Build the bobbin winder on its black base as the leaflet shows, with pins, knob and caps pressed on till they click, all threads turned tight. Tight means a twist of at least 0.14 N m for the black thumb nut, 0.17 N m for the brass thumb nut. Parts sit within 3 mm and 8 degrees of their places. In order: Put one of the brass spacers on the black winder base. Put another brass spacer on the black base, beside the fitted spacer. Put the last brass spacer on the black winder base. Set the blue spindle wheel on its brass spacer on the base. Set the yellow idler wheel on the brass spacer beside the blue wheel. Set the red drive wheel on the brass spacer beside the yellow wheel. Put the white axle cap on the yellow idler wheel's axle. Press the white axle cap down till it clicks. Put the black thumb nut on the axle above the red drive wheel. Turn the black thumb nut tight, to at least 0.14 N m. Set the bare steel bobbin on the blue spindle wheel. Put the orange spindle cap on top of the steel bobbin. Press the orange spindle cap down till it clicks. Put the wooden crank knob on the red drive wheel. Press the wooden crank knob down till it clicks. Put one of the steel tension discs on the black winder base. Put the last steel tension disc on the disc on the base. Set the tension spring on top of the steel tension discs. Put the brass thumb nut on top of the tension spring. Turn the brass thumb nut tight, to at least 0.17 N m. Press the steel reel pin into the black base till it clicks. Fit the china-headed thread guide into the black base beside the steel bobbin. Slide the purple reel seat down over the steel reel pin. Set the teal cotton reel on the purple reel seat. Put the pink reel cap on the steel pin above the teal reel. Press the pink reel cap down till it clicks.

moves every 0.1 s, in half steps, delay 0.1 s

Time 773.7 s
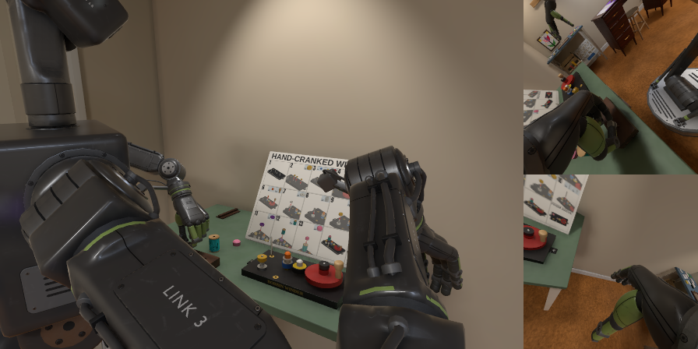C514 R553574359500600500584500554096t515488623i521606624m504606625r487607622l472604602e510546276 L448605463500600500434500575004t517468606i519442608m507457574r490460566l478461560e364535496

Lt501494497i501505497
Lt501496498m500500497r500500497
Lt500495498i501507497m500500497r500500497l501500497
Lm500500497
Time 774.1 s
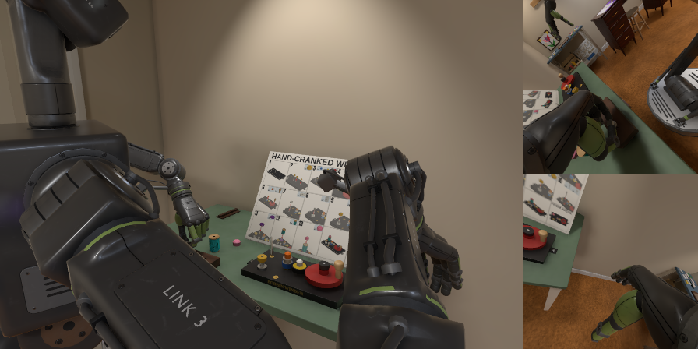C514 R553574359500600500584500554096t515488623i521606624m504606625r487607622l472604602e510546276 L448605463500600500434500575002t518466605i519442608m507457571r490460563l479461557e364535496

Lt500497499i501505498m500500497r500500497
L500496500t500499499i500503498m500500497r500500497l500500498
L500486500m500500497r500499498l500499499
L500474500m500499498
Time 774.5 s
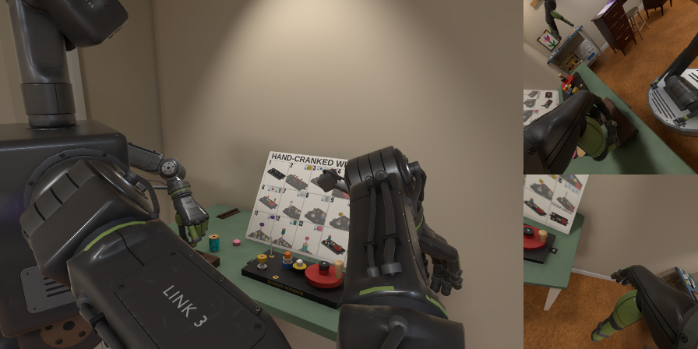C514 R553574359500600500584500554096t515488623i521606624m504606625r487607622l472604602e510546276 L448604463500600500434500575002t518466606i518442608m507456567r490460559l479461554e364535496

L500470500i501504498m500499500r499498500l500499500
L500470500
L503474495500496500500
L511478488500492500500
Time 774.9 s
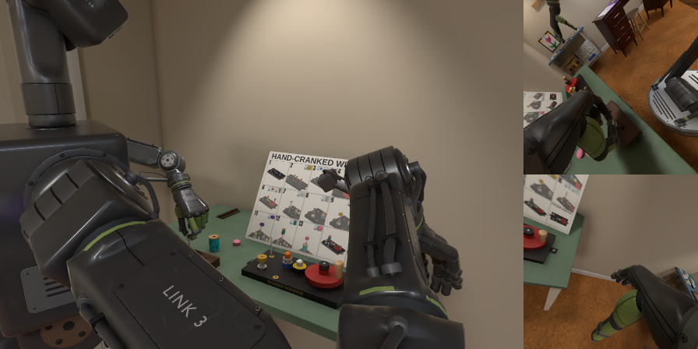C514 R553574359500600500584500554096t515488623i521606624m504606625r487607622l472604602e510546276 L448598463500600500434500575003t518466606i519442608m507456566r490458559l479459554e363534495

L528488475500482500500
L543498461500470500500m500500499r500500499
L549502453500466500500i501505498l500500499e554500522
L552500451500466500500t500498499
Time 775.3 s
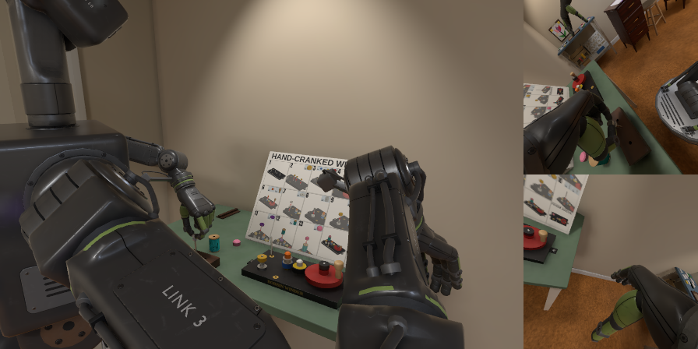C514 R553574359500600500584500554096t515488623i521606624m504606625r487607622l472604602e510546276 L455597456499600500423500563003t518466606i519442608m507455566r490458559l479459554e367534497

L552500451500464500500t500497499i501506497m500500499r500499498l500499499
L551500452500464500500m500500498l500499499
L553500458499464499500t500496498r500499498l500499499
L557500465499464499500i501507497l500500499
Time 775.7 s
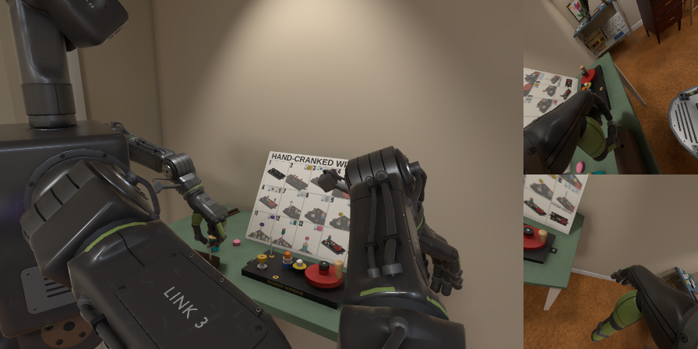C514 R553574359500600500584500554096t515488623i521606624m504606625r487607622l472604602e510546276 L467597446499600500409499542003t518466606i519442608m507455564r490457557l478459552e383535502

L563498471499464499500i501507496m500500499
L566496478501464499500t500495498
L568498483500464500500
L566498484500464500500
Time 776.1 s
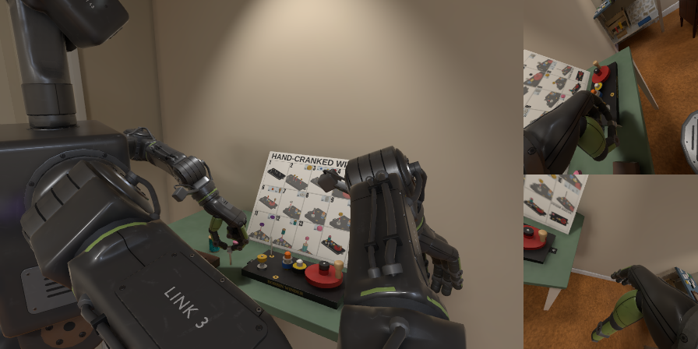C514 R553574359500600500584500554096t515488623i521606624m504606625r487607622l472604602e510546276 L481597440500600500401500517002t518466606i519443608m507455563r490457556l478459551e403539502

L566498484500464500500t500496498i501506497
L566498484501464499500t500497498i501505497
L566498484501464499500i501506497e587510465
L565500483500466500500t499496498i501506496e583508461
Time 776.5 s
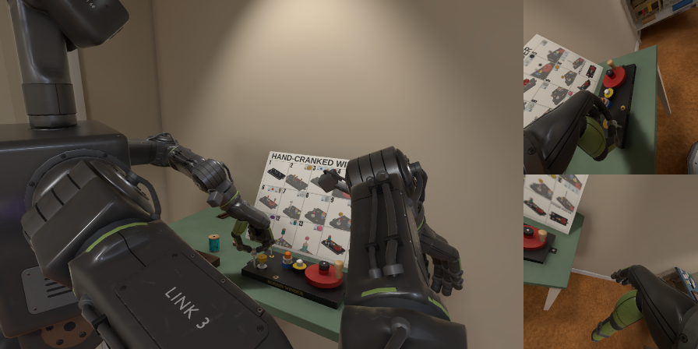C514 R553574359500600500584500554096t515488623i521606624m504606625r487607622l472604602e510546276 L496597437500600500401500490002t518466606i518443608m507455563r490457556l478459551e423543497

L559498485500468500500e572506463
L549498489501474499500e556504469
L527496494500484497500t500496498i501507496
Lt500497498i501506496
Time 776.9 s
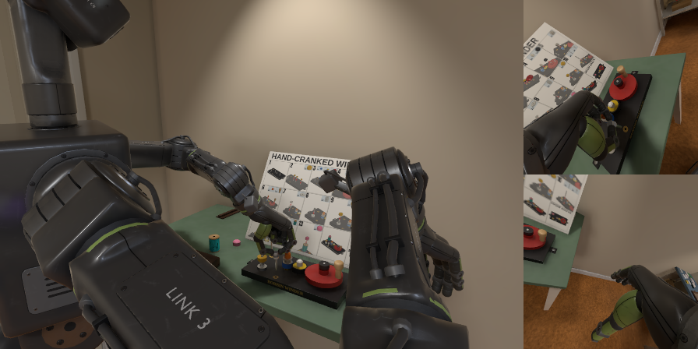C514 R553574359500600500584500554096t515488623i521606624m504606625r487607622l472604602e510546275 L508597434500600500405500469002t517466606i518442608m507455563r490457556l478459551e438544490

Lt500499499i501504498
Lm500500502r500500501l501500501
Lr500501502
Lm500500503l501501502
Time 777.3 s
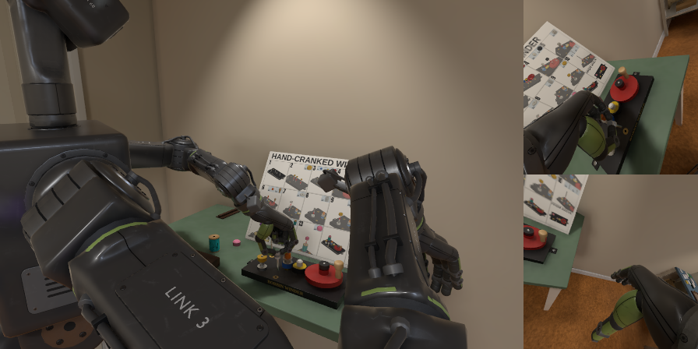C514 R553574359500600500584500554096t515488623i521606624m504606625r487607622l472604602e510546276 L509597434500600500405500467003t518466606i519442608m507456564r490457557l478459552e439545489

Lr500501502
hold
L496498501
hold
hold
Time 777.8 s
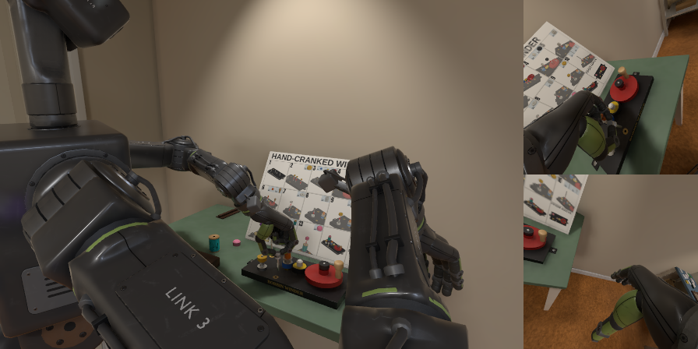C514 R553574359500600500584500554096t515488623i521606624m504606625r487607622l472604602e510546275 L508597434500600500405500468003t518466606i519442608m507455566r490459559l479460553e439545489

hold
Lt500498499i501505497r500499499
Lm500500499
Ll500499499
hold
Lr500500499
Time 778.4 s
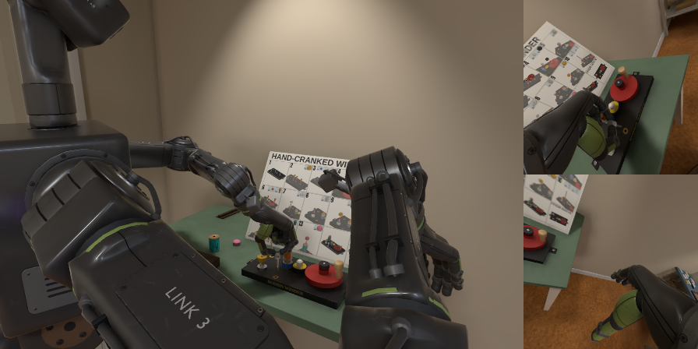C514 R553574359500600500584500554096t515488623i521606624m504606625r487607622l472604602e510546275 L508597434500600500405500468003t518466606i519442608m507455565r490458558l478459553e439545489

Lm500500499
L497500500501500501500
L493510495498500507500
L489520491495500512500
L491516492
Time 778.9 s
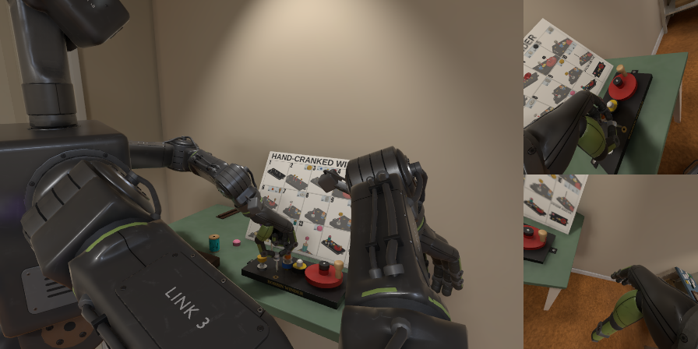C514 R553574359500600500584500554096t515488623i521606624m504606625r487607622l472604602e510546275 L508599433497600499405496467003t518466606i519442608m507455564r490458558l478459552e440545488

hold
hold
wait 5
L500498503
L501500507
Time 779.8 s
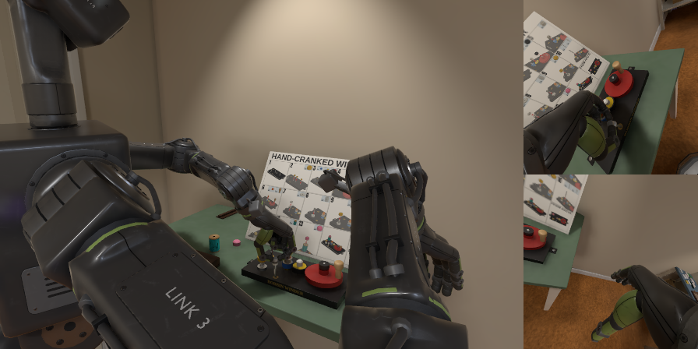C514 R553574359500600500584500554096t515488623i521606624m504606625r487607622l472604602e510546275 L507600432494600498406494468003t518466606i519442608m507455564r490458558l478459552e440546488

L500502508
L498504507
L497504503
L499504501
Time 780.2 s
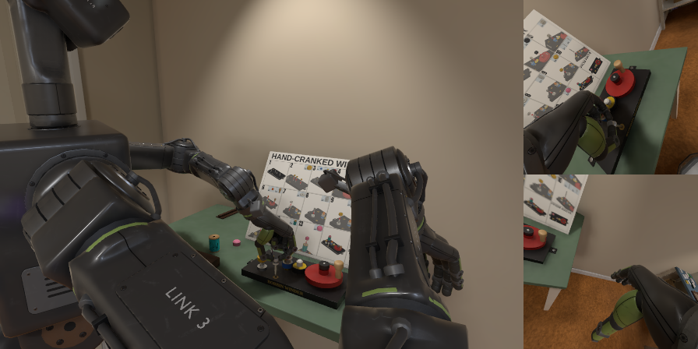C514 R553574359500600500584500554096t515488623i521606624m504606625r487607622l472604602e510546275 L507601434494600498406494467003t518466606i519442608m507455564r490458558l478459552e440546488

L499504501
L499504501
L497504500
L497504500
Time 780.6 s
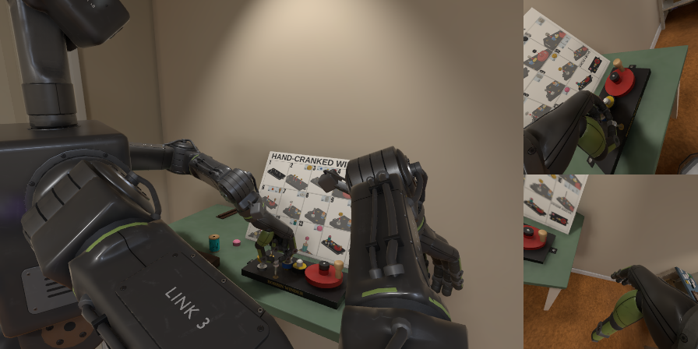C514 R553574359500600500584500554096t515488623i521606624m504606625r487607622l472604602e510546275 L508602434494600498406494468003t518466606i519442608m507455564r490458558l478459552e439547488

L497504500
L497506500
hold
hold
